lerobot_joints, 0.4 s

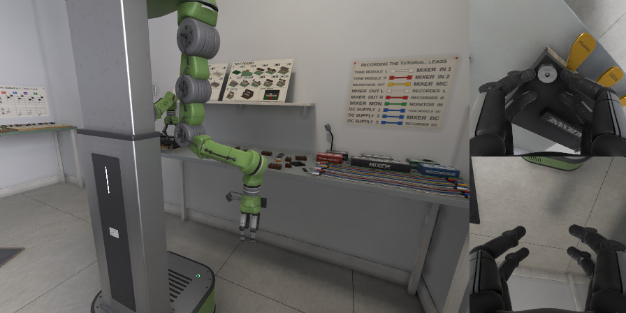R joints 101 -11 -11 105 149 101 35, 36 -435 660, 0 0 -100, 98 22 0, 60, tips 18 -38 147, 18 38 147, -18 38 147, -18 -38 147. L joints 17 2 39 70 127 137 59, 519 334 867, 5 4 -100, -61 79 0, 34, tips 19 25 146, 18 -25 146, -18 -25 147, -18 25 147. Torso joints 727. Base. Camera -608 -677 1107, 87 42 -24, 44 -90 2
{"right_j1.pos": 100.9, "right_j2.pos": -10.6, "right_j3.pos": -10.6, "right_j4.pos": 105.4, "right_j5.pos": 148.7, "right_j6.pos": 101.4, "right_j7.pos": 35.2, "right_grip.pos": 48, "right_thumb_x.pos": 18.4, "right_thumb_y.pos": -38.1, "right_thumb_z.pos": 146.6, "right_index_x.pos": 18.4, "right_index_y.pos": 37.9, "right_index_z.pos": 146.8, "right_middle_x.pos": -18.4, "right_middle_y.pos": 37.9, "right_middle_z.pos": 146.8, "right_ring_x.pos": -18.4, "right_ring_y.pos": -37.9, "right_ring_z.pos": 146.8, "left_j1.pos": 16.5, "left_j2.pos": 2.2, "left_j3.pos": 39.1, "left_j4.pos": 69.5, "left_j5.pos": 126.7, "left_j6.pos": 136.8, "left_j7.pos": 59.1, "left_grip.pos": 27, "left_thumb_x.pos": 18.8, "left_thumb_y.pos": 25.0, "left_thumb_z.pos": 146.1, "left_index_x.pos": 18.4, "left_index_y.pos": -25.1, "left_index_z.pos": 146.2, "left_middle_x.pos": -18.4, "left_middle_y.pos": -24.8, "left_middle_z.pos": 146.5, "left_ring_x.pos": -18.4, "left_ring_y.pos": 24.9, "left_ring_z.pos": 146.6, "t1.pos": 727.4, "forward.pos": 0.0, "left.pos": 0.0, "turn_left.pos": 0.0}

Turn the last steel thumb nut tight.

{"right_j1.pos": 100.9, "right_j2.pos": -10.7, "right_j3.pos": -10.6, "right_j4.pos": 105.4, "right_j5.pos": 148.7, "right_j6.pos": 101.5, "right_j7.pos": 35.2, "right_grip.pos": 48, "right_thumb_x.pos": 18.4, "right_thumb_y.pos": -38.6, "right_thumb_z.pos": 146.6, "right_index_x.pos": 18.4, "right_index_y.pos": 38.2, "right_index_z.pos": 146.8, "right_middle_x.pos": -18.4, "right_middle_y.pos": 38.2, "right_middle_z.pos": 146.8, "right_ring_x.pos": -18.4, "right_ring_y.pos": -38.2, "right_ring_z.pos": 146.8, "left_j1.pos": 16.5, "left_j2.pos": 3.9, "left_j3.pos": 35.1, "left_j4.pos": 72.9, "left_j5.pos": 118.5, "left_j6.pos": 144.5, "left_j7.pos": 106.3, "left_grip.pos": 27, "left_thumb_x.pos": 18.8, "left_thumb_y.pos": 25.1, "left_thumb_z.pos": 145.8, "left_index_x.pos": 18.4, "left_index_y.pos": -24.7, "left_index_z.pos": 146.1, "left_middle_x.pos": -18.4, "left_middle_y.pos": -25.1, "left_middle_z.pos": 146.6, "left_ring_x.pos": -18.4, "left_ring_y.pos": 24.0, "left_ring_z.pos": 145.9, "t1.pos": 727.2, "forward.pos": 0.0, "left.pos": 0.0, "turn_left.pos": 0.0}
